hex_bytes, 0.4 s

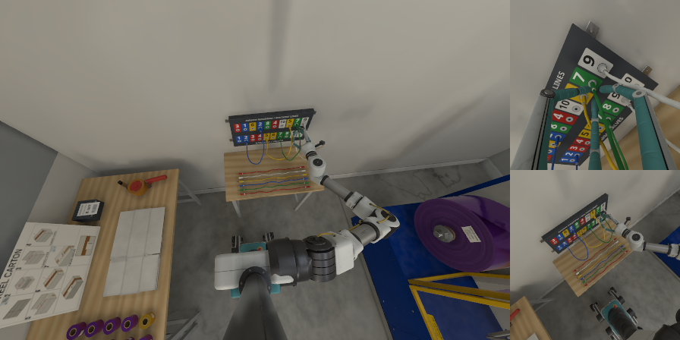R 262 851 693, -18 20 96, 5 98 -20, 22, tips 0 -17 200, 15 9 200, -15 9 199. Base. Camera 1137, 0 89 45, 100 1 0

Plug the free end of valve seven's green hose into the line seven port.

7F07F25E37F87F07F3E08800800800800800800800800800800800800
